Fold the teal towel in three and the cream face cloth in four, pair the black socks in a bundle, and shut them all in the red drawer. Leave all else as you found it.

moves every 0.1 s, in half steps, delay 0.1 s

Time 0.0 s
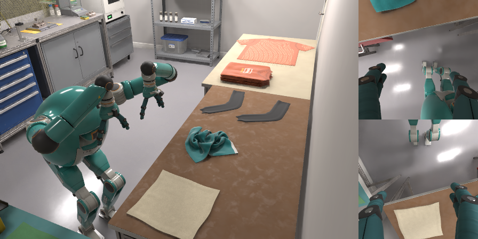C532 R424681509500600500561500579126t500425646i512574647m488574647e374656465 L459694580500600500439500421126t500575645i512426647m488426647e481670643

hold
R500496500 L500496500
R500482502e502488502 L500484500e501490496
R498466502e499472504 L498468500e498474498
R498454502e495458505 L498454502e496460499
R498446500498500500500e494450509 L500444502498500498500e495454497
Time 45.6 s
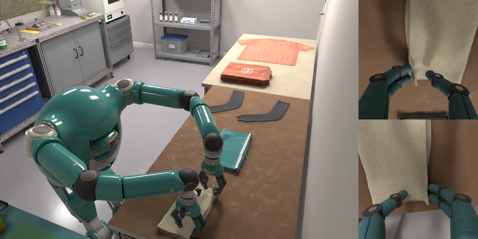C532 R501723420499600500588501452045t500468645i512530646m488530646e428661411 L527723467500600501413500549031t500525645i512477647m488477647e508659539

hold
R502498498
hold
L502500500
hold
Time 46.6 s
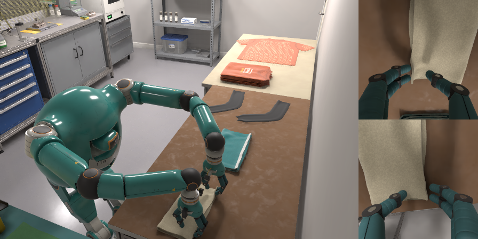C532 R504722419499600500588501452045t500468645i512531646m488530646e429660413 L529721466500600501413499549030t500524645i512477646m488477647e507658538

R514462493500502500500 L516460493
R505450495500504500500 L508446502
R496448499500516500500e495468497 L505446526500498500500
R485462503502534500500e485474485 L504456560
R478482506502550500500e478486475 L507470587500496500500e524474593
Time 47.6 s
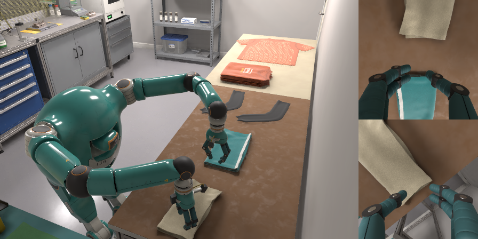C532 R498709419501600503538503407045t500468645i512531646m488530646e424653408 L534704497501600500411501545030t500524645i512477646m488477647e511648565

R472502507504572501500e470494476 L510486610500496502500
R470504506502570500500 L509488608
R471502504502568500500 L510486604502498500500
R473504505504562503500 L508488600502496500500
R479502504504552501500 L507490585
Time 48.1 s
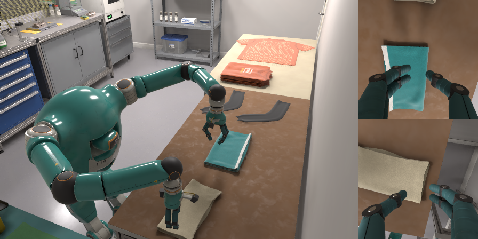C532 R490710421503600505474506404045t500468645i512531646m488530646e416652402 L536700526500600500410501543030t500524645i512477646m488477647e507644592

R485502503502538500500 L506494562
R491500502502522500500 L503496535
L501498515
R500500500500502500500
hold
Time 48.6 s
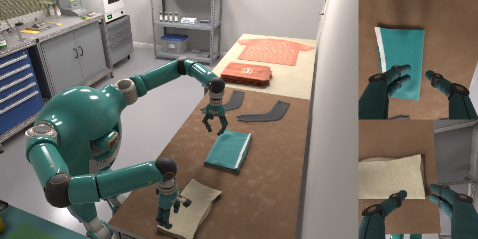C532 R487710422504600506452507413045t500468645i512531646m488530646e413652399 L537699538500600500409500542030t500524645i512477646m488477647e501642603

L500500500500498500500
hold
hold
R500512500502502500500
R502534498506504499500
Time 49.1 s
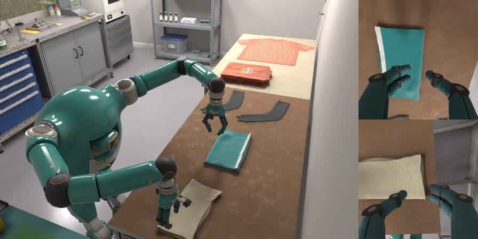C532 R487710422504600506451507413045t500468645i512531646m488530646e413652399 L537699538500600500409500541030t500524645i512477646m488477647e501642603

R505554497509504496500
R505560497507504495500
R502558498505502497500
R502550500
R500534500
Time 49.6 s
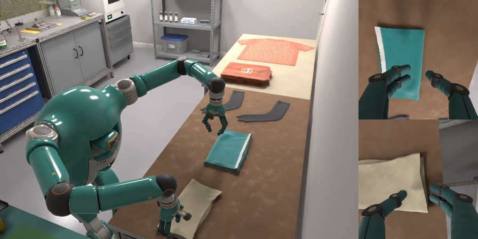C532 R488724421506599512449514415045t500468645i512531646m488530646e412660398 L537699538500600500409500541030t500524645i512477646m488477647e501642603

R500518500
hold
hold
L502502498
hold
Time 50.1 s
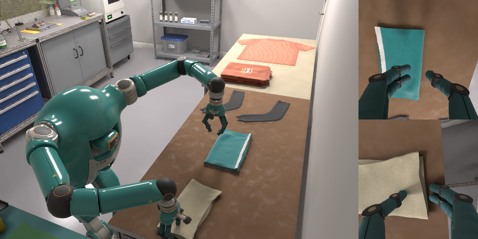C532 R488727421507599512449513415045t500468645i512530646m488530646e412662398 L537699538500600500409500541030t500524645i512477646m488477647e501642603

Ri500501501m500501501
R502506502t500504500i500496500m500496500
R503506505
Rt500504500i500496500m500495500
R503504507t500504500i500496500m500496500
R503504507t500504501i500496501m500496501
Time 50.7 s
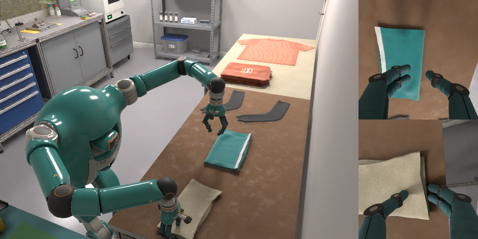C532 R488727422507599511449513415038t500472645i512527646m488527646e412663399 L537699538500600500409500541030t500524645i512477646m488477647e501643603

R503504507t500504501m500496501
R503504505t500505500i500496500m500496500
R503506507t500506500i500495500m500495500
R503506507t500506499m500495500
Rt500506499i500496500m500495500
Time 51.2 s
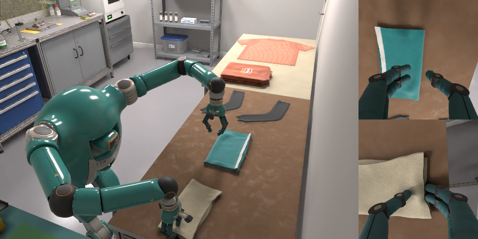C532 R489727423507599512449513415026t500478646i512522646m488521646e413663399 L537699538500600500409500541030t500524645i512477646m488477647e501643603

R501504504t500506499i500496500m500495500
R503506505t500505500i500496500m500495500
R503506505t500505500i500496500m500495500
R501504504t500505500i500496500m500495500 L500500500
R501506504t500505500i500496500m500495500
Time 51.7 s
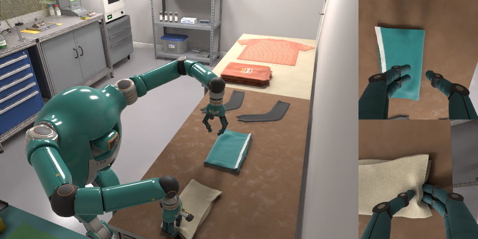C532 R490727424507599512449514415014t500484646i512516646m488515646e414663400 L537699538500600500409500541030t500524645i512477646m488477647e501643603

R503506505t500505500i500496500m500495500
R501506504t500503500i500495500m500495500
R501506506t500500499i500495500m500494500
Rt500500499i500494499m500493499
R501508504i500493499m500492499
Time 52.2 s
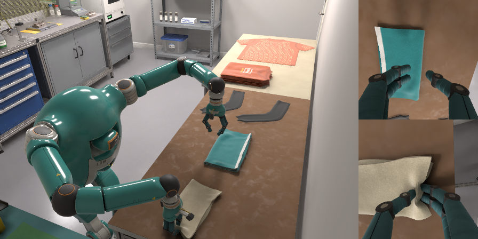C532 R491727425507599512449514415008t500487646i512513647m488512648e414663400 L537699538500600500409500541030t500524645i512477646m488477647e501642603

R502506502t500501500m500493499
Ri500494500m500498499
R500506502i500493499
Rt500502499i500493499
Ri500492499
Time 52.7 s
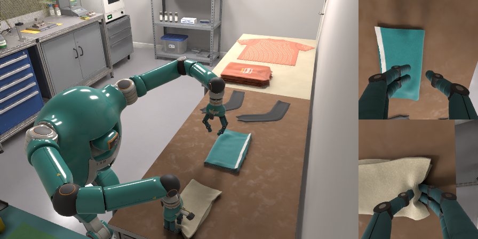C532 R491727426507599512449514415008t500484646i512509648m488509648e415663400 L537699538500600500409500541030t500524645i512477646m488477647e501643603

Rt500509497i500492497m500492497
Rt500522490i500483491m500483492
Rt500533481i500475485m500475486
Rt500534479i500473483m500474485
Ri500474484
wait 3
R505488513497500504500
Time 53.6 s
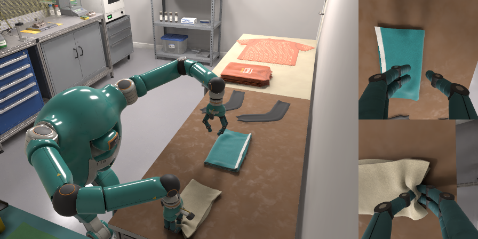C532 R491727426507599512449514415000t500487645i512505647m488505646e415663400 L537699538500600500409500541030t500524645i512477646m488477647e501642603

R515470526495500505500
R525450540493500505500
R529438549491500506500
R532434555489500506500
R535440560491500506500
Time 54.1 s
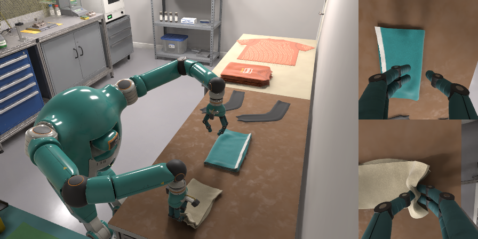C532 R495718433503600507449508415000t500488644i512505647m488504645e422658406 L537699538500600500409500541030t500524645i512477646m488477647e501642603

R539454567493500505500
R546468575493500505500
R548492577e556488579
R546514577e548500577 Le498494500
R539530567
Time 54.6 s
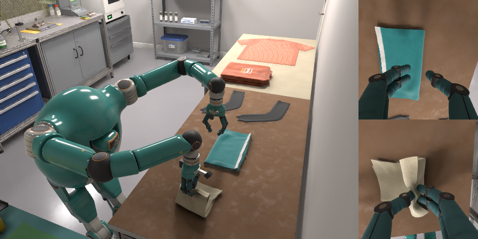C532 R507707452499600500448500414000t500488644i512505647m488504646e437652425 L537699538500600500409500541030t500524645i512477646m488477647e501643603

R535536558
R531546549
R526546542
R520540533
R513532525
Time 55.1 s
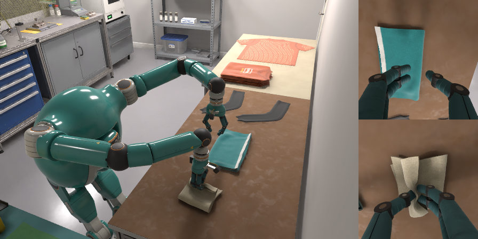C532 R516717467499600500448499414000t500488644i512505647m488504646e446657442 L537699538500600500409500541030t500524645i512477646m488477647e501642603

R507518514
hold
hold
hold
hold
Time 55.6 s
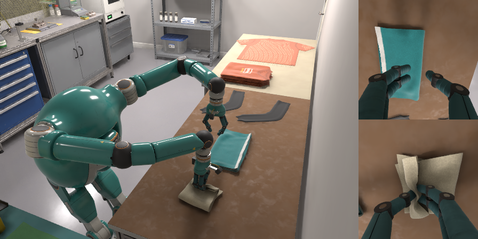C532 R517722470499600500448500414000t500488644i512505647m488504646e447660447 L537699538500600500409500541030t500524645i512477646m488477647e501642603

Rt500529483i500477486m500479488 Lt500507500i500493500m500493500
Rt500514492i500493494m500495495 Lt500510500i500490500m500490500
Rt500490500i500516500m500517501 Lt500509500
Rt500478501i500525500m500527501
Rt500475502i500527500m500528501
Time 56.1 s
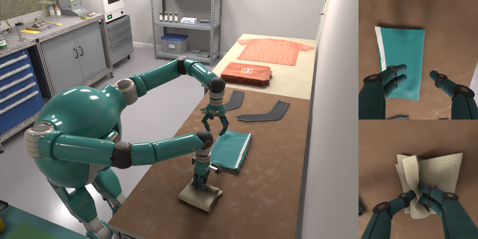C532 R517722470500600500448500414011t500484644i512512646m488512645e447660447 L537699538500600500409500541048t500533646i512468647m488468647e501642603

Rt500484501i500518500m500519500
Rt500495500i500507500m500507500
R502500500m500500501
Rt500501500m500498500
R500500502
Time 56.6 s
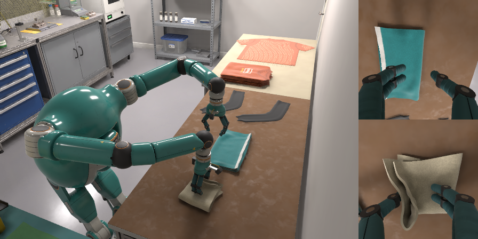C532 R518722470499600500448500414052t500465645i512534647m488534647e447660447 L537699538500600500409500541050t500534645i512467646m488467647e501642603

R500500502
hold
R502500502
hold
R503500505
R509502514
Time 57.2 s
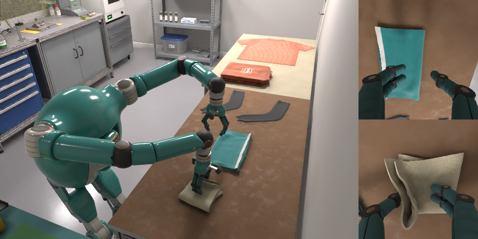C532 R518722471500600500448500414051t500465645i512534647m488533646e447660448 L537699538500600500409500541050t500534645i512467646m488467647e501642603

R514504523
R515504527
R517500528
R519492528
R515478526
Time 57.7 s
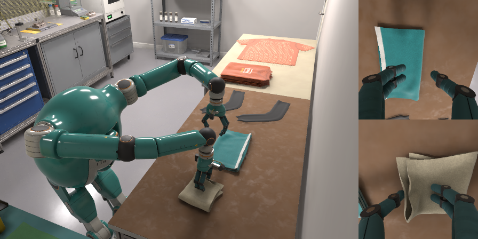C532 R521722476499600500448500414051t500465645i512534647m488533646e449660459 L537699538500600500409500541050t500534645i512467646m488467647e501642603

R509456518
R501440504500494500500 L508502491
R492438488500480500500 L529508469
R484452468500464500500 L550518443
R473478450500452500500e485482383 L569524420500498500500
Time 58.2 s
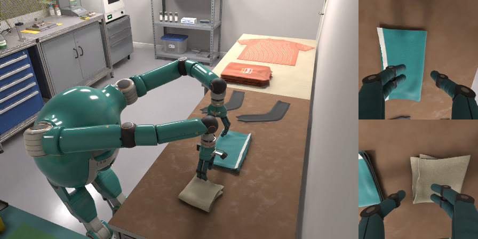C532 R523710480500600500454500411051t500465645i512533647m488533646e449654466 L540699535500600500409500541050t500534645i512467646m488467647e503643600

R465498442502444500500e477490383 L579526410
R459504439502440500500 L582526408500498498500
R464502446502444500500 L574524415500498498500
R472506456502456500500 L561522433
R482504470500470500500 L544514454
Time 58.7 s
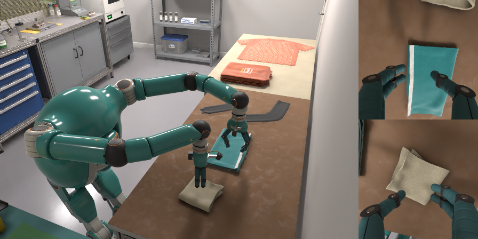C532 R514708465500600500503500400051t500465645i512533647m488533646e444652438 L560707513499600500408499539050t500534645i512467646m488467647e512650569

R491500486500486500500 L523504478
hold
hold
hold
hold
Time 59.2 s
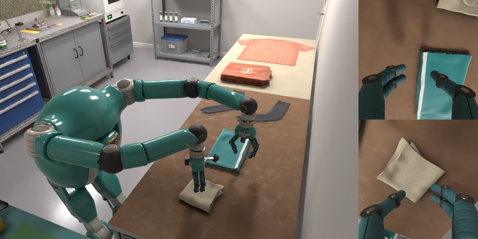C532 R511708461500600500516500401051t500466645i512533647m488533646e442652433 L565708507499600500408499539050t500534645i512467646m488467647e512652558

hold
L500500500 B500501500
B500502500
B499504500
B499506499
R500500502 B499508499
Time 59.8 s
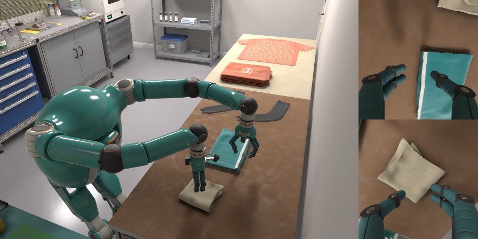C532 R512708461500600500516500401051t500466645i512533647m488533646e442652434 L566709507500600500408500539050t500534645i512467646m488467647e512652559

B498510499
B498511499
B498513498
B498515498
B497517498
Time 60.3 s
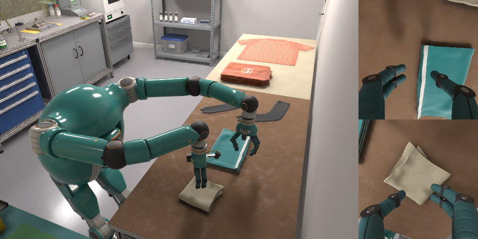C532 R513708466500600500516500401051t500466645i512533647m488533646e444652439 L568708512500600500408500540050t500534645i512467646m488467647e514652564

B497518498
B497520497
B497521497
B496523497
B496524497
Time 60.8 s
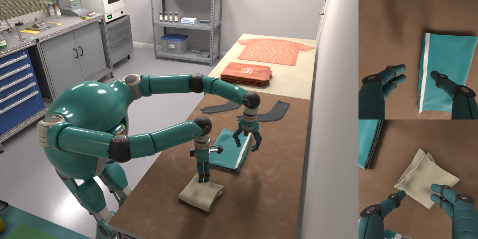C532 R517708474500600500515500401051t500466645i512533647m488533646e447652447 L572708519500600500409500541050t500534645i512467646m488467647e519652572

B496526497
B496528497
B495529497
B495530496
B495531496
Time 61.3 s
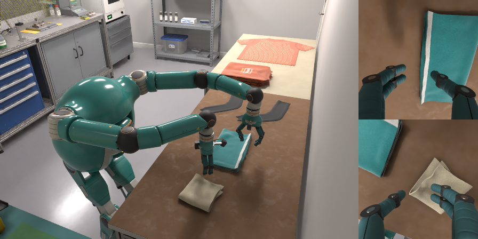C532 R522709486500600500514500401051t500466645i512533647m488533646e452652460 L577709531500600500409500542050t500534645i512467646m488467647e525652584

B495532496
B495533496
B495534496
B494536496
B494537495
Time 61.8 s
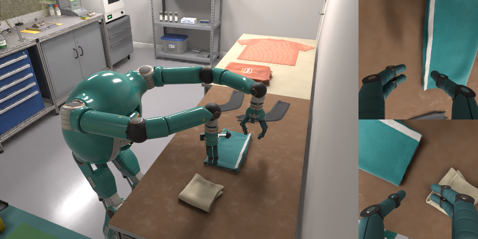C532 R529708500500600500512500401051t500466645i512533647m488533646e458652475 L585708544500600500410500543050t500534645i512467646m488467647e533652598

B494537495
B494538495
B494538495
B494539495
B494540495
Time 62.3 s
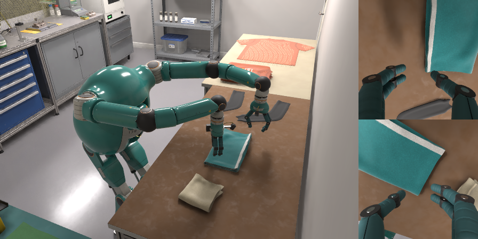C532 R536708517500600500510500401051t500466645i512533647m488533646e465652493 L593708559500600500411500545050t500534645i512467646m488467647e542652614

B494540495
B494541495
B493541495
B493541495
B493541495
